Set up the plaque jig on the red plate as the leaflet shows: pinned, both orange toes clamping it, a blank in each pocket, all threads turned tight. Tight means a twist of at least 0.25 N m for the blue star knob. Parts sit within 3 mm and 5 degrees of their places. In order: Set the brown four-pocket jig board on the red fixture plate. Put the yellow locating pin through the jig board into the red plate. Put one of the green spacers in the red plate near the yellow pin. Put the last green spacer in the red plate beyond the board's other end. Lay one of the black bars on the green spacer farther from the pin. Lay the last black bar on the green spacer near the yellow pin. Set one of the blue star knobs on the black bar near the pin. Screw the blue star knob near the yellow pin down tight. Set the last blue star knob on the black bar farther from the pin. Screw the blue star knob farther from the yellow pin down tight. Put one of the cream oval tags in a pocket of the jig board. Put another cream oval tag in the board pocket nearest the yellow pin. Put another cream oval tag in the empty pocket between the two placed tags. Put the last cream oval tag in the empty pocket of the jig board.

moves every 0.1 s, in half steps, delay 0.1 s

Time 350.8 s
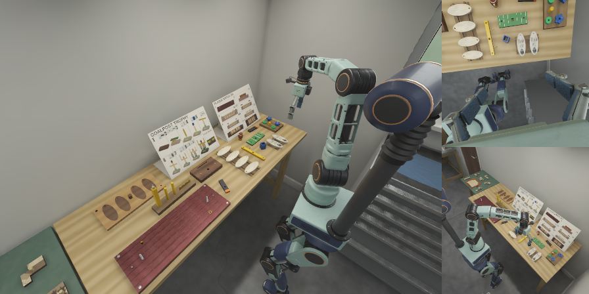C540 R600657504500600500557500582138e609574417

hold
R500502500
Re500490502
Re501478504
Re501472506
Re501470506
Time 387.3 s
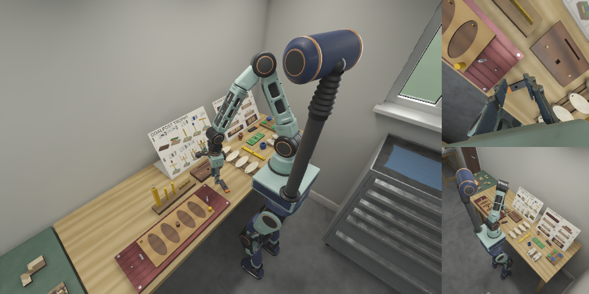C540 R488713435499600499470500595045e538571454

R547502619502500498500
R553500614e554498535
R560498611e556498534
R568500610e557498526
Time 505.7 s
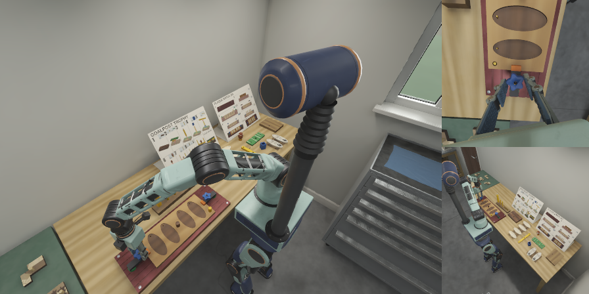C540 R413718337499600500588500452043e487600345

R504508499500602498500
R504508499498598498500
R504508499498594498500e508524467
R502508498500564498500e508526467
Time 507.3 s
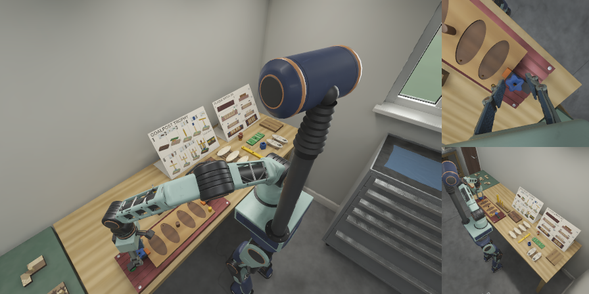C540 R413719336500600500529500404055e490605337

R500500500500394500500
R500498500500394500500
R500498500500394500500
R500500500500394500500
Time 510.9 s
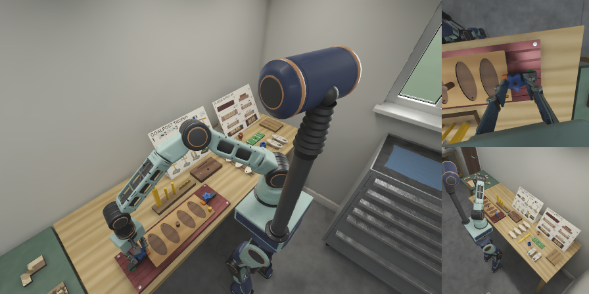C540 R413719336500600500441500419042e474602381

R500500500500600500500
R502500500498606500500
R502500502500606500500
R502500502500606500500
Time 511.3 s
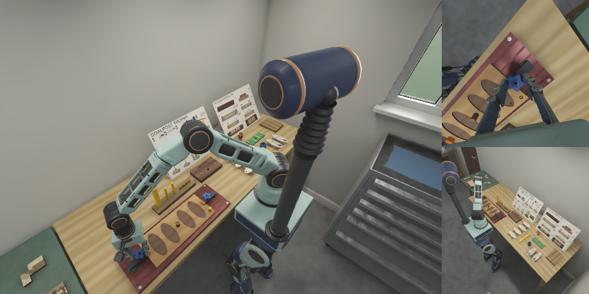C540 R413719336500600499402500481042e476600376

R502500502500606500500
R504500501500606500500
R504500501500606500500
R504500501500606498500
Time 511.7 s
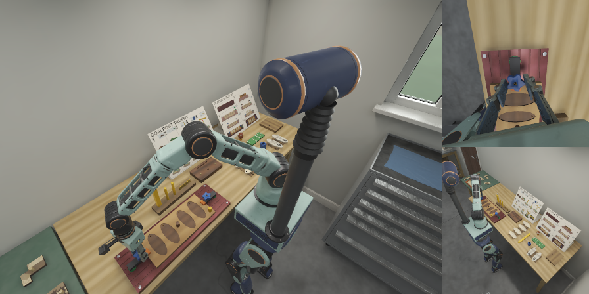C540 R413719336499600500418500558042e479598369

R504500501500606498500e513498461
R504500501500606498500
R506500501500606498500
R506500501498606500500
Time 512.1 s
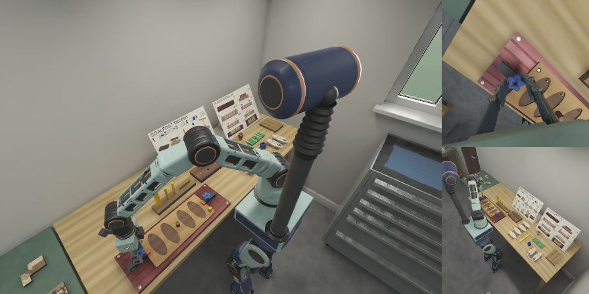C540 R413719336500600500485500599042e481598362

R506500499498606500500
R506500499498606498500
R506500499498606498500
R506500499498606500500
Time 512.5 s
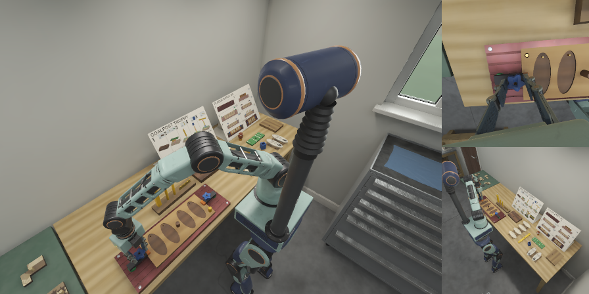C540 R413719337500600500561500579042e483598355

R506500497500606500500
R504500497500608500500
R504500497498608500500
R504500497498606500500
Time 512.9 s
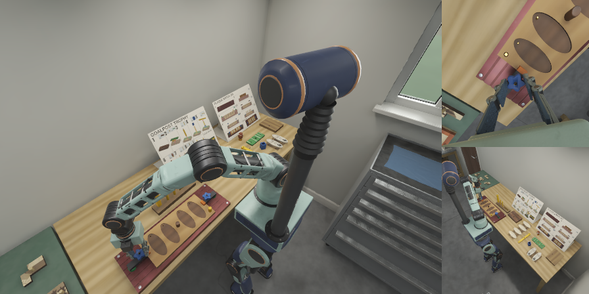C540 R413719337500600500599500511042e486600349

R504500497500606498500e513514463
R504500497500606498500
R504500497500606498500
R503500496500606498500
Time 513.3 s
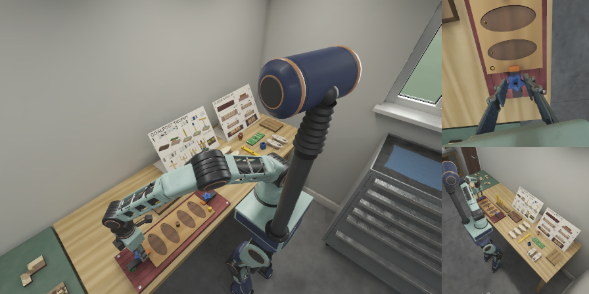C540 R413719337500600500576500435042e488602342

R503500496498606498500
R502500498498606500500
R502500498500574500500
R502500498498530500500
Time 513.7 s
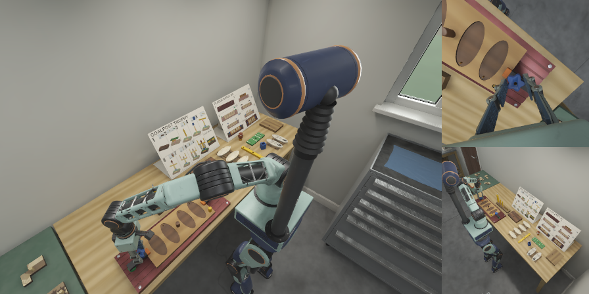C540 R413719337500600500509500400042e490606336

hold
hold
R502500498500498498513
hold
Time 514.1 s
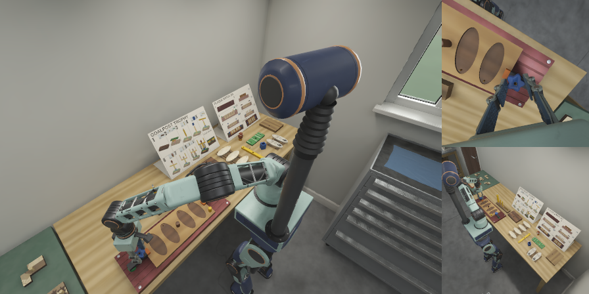C540 R413719337500600500502500400042e491606335

R502500498498500500500
hold
R500500502500486500500
R500502502500448500500
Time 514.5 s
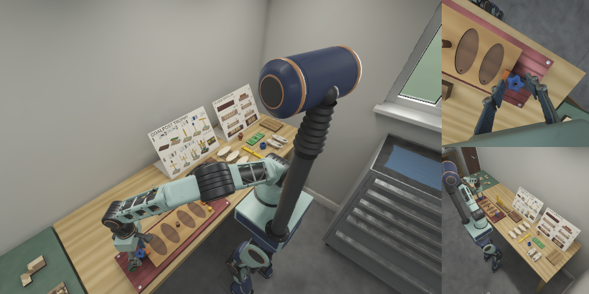C540 R413719336500600500504500400055e491606335

R500500500500414500500e494490517
R498498502500402500500
R498498500500400502500
R500500500500398502500
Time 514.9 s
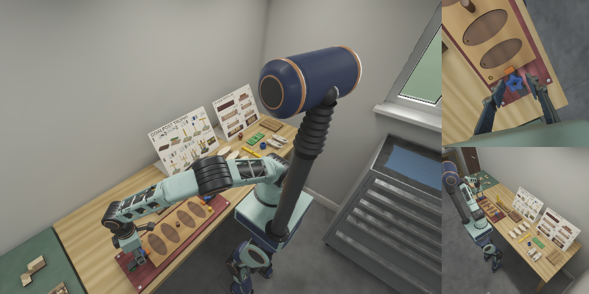C540 R413719336500600500562500421055e489604339

R502500500500398500500
R500500500500400500500
R498500500500400500500
R500500500500400500500
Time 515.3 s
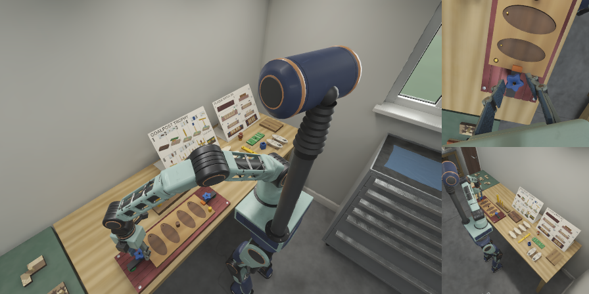C540 R413719336500600500599500487055e487601345

R500500500500398500500
R500500500500398500500
R500498500500400500500
R500498500500400500500e493494523
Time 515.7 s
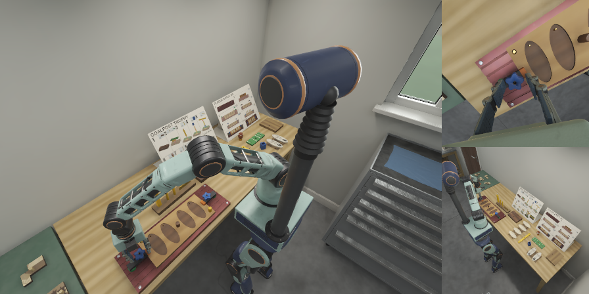C540 R413719336500600500580500560055e485599352

R500500502500400500500
R500502500500398500500
R500500500500398500500
R500500500500400500500
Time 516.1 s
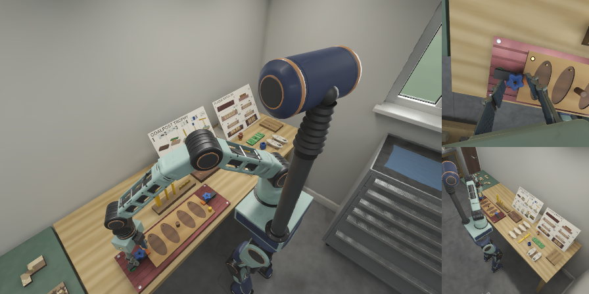C540 R413719336500600500516500599055e483598357

R500500500500400500500
R500500500500398500500
R500498500500398500500
R500500500500400500500
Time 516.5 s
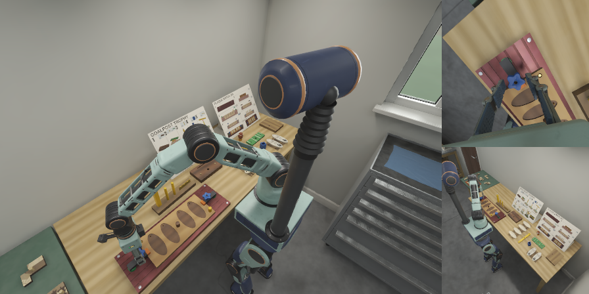C540 R413719336500600500443500582055e480597364

R500500500500400500500
R500500500500400500500
R500500500500400500500
R500500500502400500500
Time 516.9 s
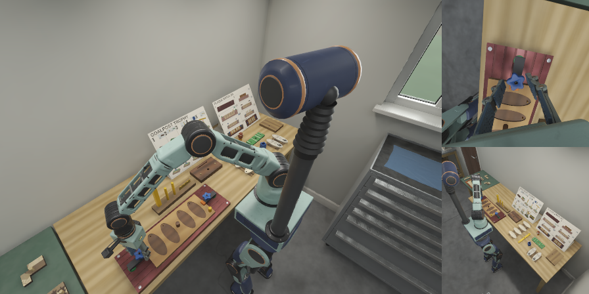C540 R413719336500600500402500519055e478598371

R500500500502410500500
R498500500500450500500
hold
hold
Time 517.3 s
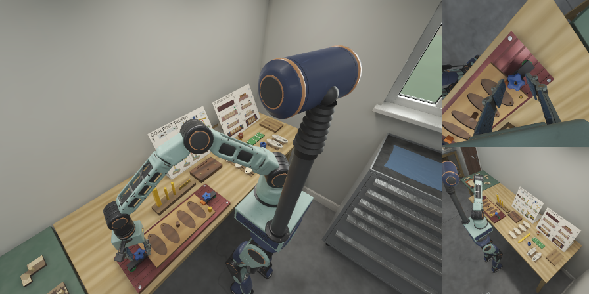C540 R413719336500600500405500469055e476600376

R502500500500500500460
R502500500500500500460
R500500500500500500460
R500500500500500500460
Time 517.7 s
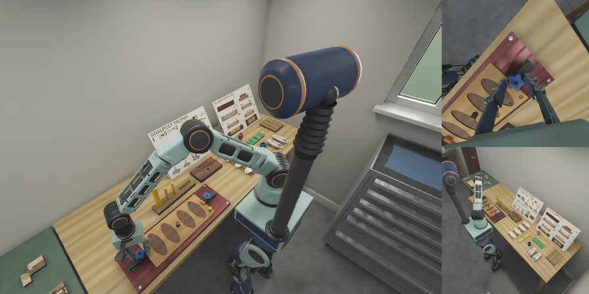C540 R413719336500600500405500469045e476600376

R502500500500500500490
R502500500500500500490
R502500500500514500490
R502500500500552500500e507494479
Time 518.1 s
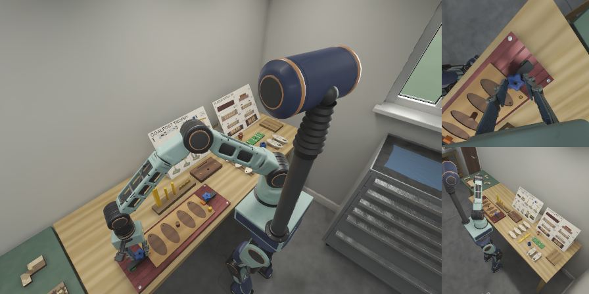C540 R413719336500600500405500470042e476600376

R502500500500586500500
R502500500500600500500
R502500500498604500500
R502500500498604500500
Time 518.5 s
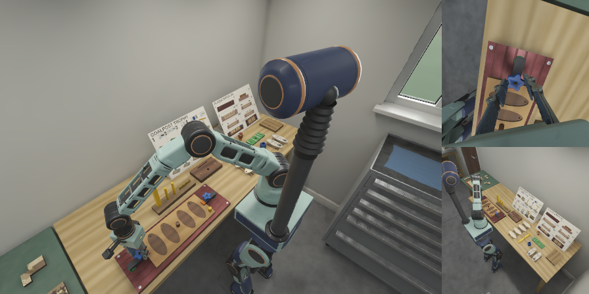C540 R413719336500600500405500531042e478598371

R504500501500602498500
R504500501500602498500
R504500501500602498500
R504500501500602498500
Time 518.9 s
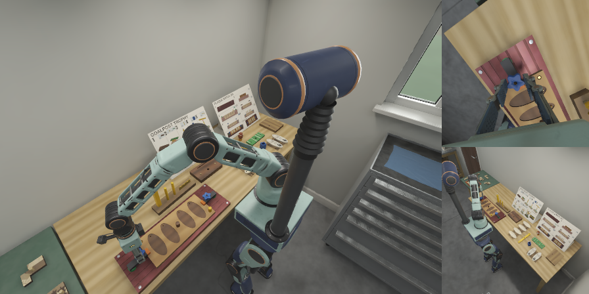C540 R413719336499600500454500589042e480597365

R504500499498604498500
R504500499498602500500e513502465
R504500499498600500500
R504500499498602498500
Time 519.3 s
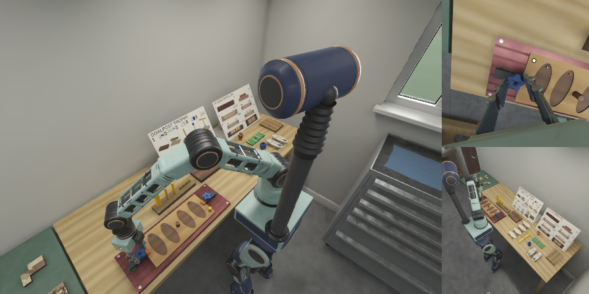C540 R413719336499600500528500596042e483598358

R504500499498604498500
R504500499500602500500
R504500499500602500500
R504500499500602500500
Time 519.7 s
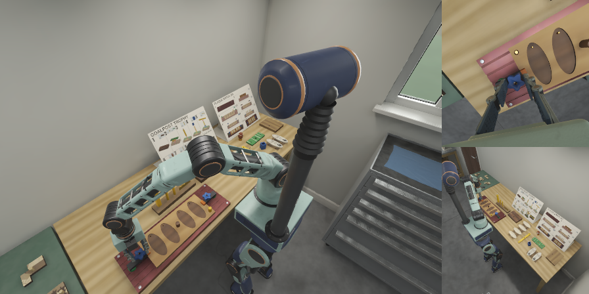C540 R413719337500600500587500549042e485599352

R504500499500602500500
R504500499498604500500
R504500499498602500500
R504500499500602498500
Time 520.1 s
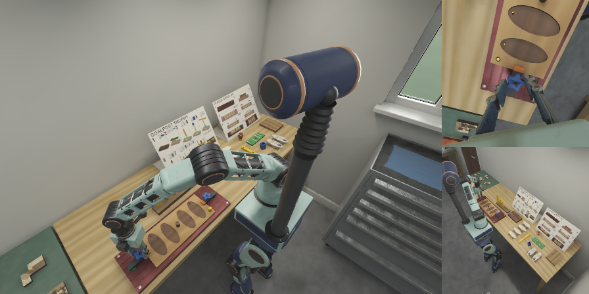C540 R413719337500600500597500475042e487601346

R504500499500602498500e511518463
R504500499500602498500
R504500499500602498500
R504500499500602498500
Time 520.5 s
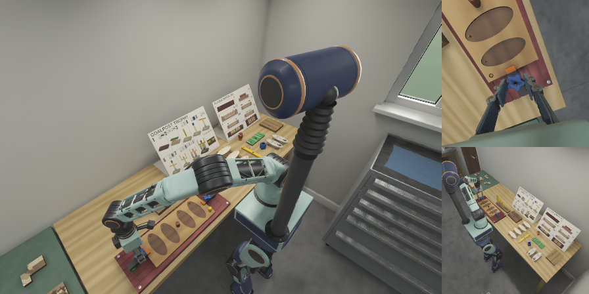C540 R413719337499600500552500414042e489604339

R504500499498590498500
R504500499498552498500
hold
hold
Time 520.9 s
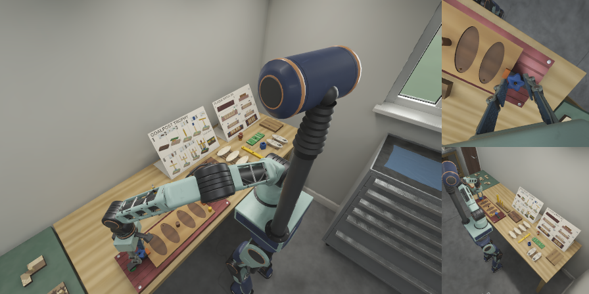C540 R413719337499600500503500400042e491606335

R504500499500500498512
hold
hold
hold
